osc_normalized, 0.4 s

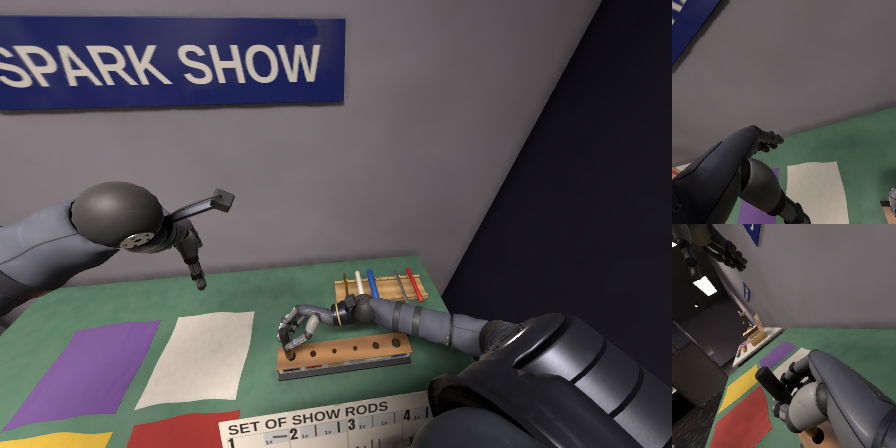R 403 -56 953, -28 92 -27, 94 32 9, 14, tips 15 31 124, 20 60 125, 4 61 125, -12 59 121, -27 58 109. L 518 48 1204, 0 0 -100, -100 0 0, 96, tips 15 12 123, 21 -106 124, 4 -106 125, -13 -107 122, -28 -104 102. Base. Head -30 40. Camera 124 -43 1551, 66 -39 -64, -50 -86 0

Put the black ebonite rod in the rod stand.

[0.000, -0.002, -0.020, -0.010, 0.007, -0.013, 0.99, 0.000, 0.000, 0.000, 0.000, 0.000, 0.000, 0.000, 0.000, 0.000, 0.000, 0.000, 0.000, 0.000, 0.000, 0.000, 0.000, 0.000, 0.000, 0.000, 0.000, 0.000, -1.00, 0.000, 0.000, 0.000, 0.000, 0.000, 0.000, 0.000, 0.000, 0.000, 0.000, 0.000, 0.000, 0.000, 0.000, 0.000, 0.000, 0.000, 0.000, 0.000, 0.000]
